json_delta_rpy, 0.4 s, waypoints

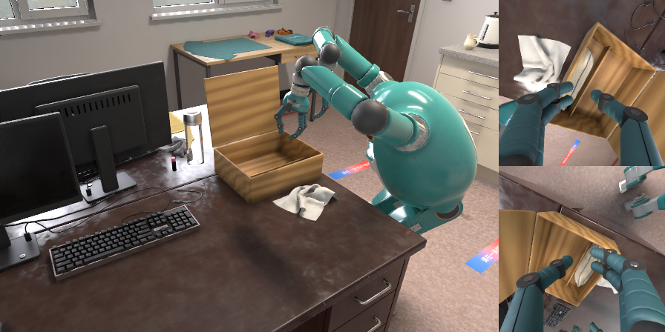R 396 30 241, 20 0 -98, -91 38 -19, 26, tips 0 -22 146, 12 21 147, -12 21 147. L 482 225 244, 20 -1 -98, 90 -39 19, 25, tips 0 22 146, 12 -21 147, -12 -21 147. Base. Camera 472 1425 810, 10 -86 -51, -99 -12 1

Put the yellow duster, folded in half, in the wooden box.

{"right": {"position": {"x": 0.0, "y": 0.0, "z": -0.1}, "thumb": {"thumb_x": 0.0, "thumb_y": -0.1, "thumb_z": 0.0}, "index": {"index_x": 0.0, "index_y": -0.6, "index_z": -0.1}, "middle": {"middle_x": 0.0, "middle_y": -0.6, "middle_z": -0.1}}, "left": {"position": {"x": 0.1, "y": -0.1, "z": 0.0}, "thumb": {"thumb_x": 0.0, "thumb_y": -0.5, "thumb_z": 0.0}, "index": {"index_x": 0.0, "index_y": 0.7, "index_z": -0.1}, "middle": {"middle_x": 0.0, "middle_y": -0.1, "middle_z": -0.1}}, "base": {"forward": -4.9, "left": -17.4, "turn_left": 0.8}}
